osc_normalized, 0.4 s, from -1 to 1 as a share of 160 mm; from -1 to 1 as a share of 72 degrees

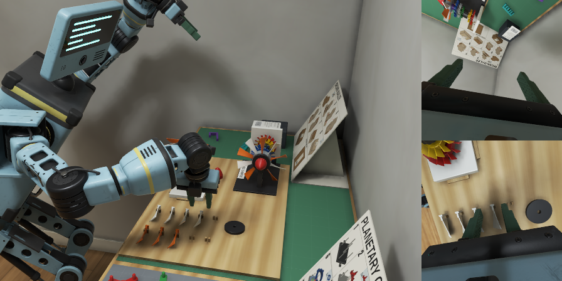R 587 -392 865, 11 33 -94, 95 -31 0, 38. L 603 47 1268, 71 0 -71, 0 100 0, 110. Base. Camera 493 -1432 1503, 11 91 -39, 99 -11 2

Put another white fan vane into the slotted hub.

[0.001, -0.001, -0.007, 0.005, -0.001, 0.004, 0.31, 0.000, 0.000, 0.000, 0.000, 0.000, 0.000, -1.00, 0.000, 0.000, 0.000]
